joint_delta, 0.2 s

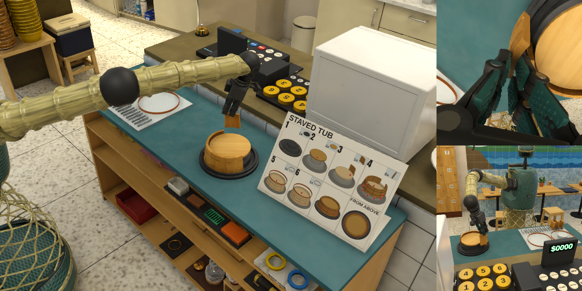R joints 126 50 30 55 143 86 43, 818 -657 162, -6 31 -95, -83 -55 -13, 10. Torso joints 506. Camera -227 -1496 1052, 59 51 -62, 65 -76 0

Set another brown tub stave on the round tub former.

R495509501508497494489490
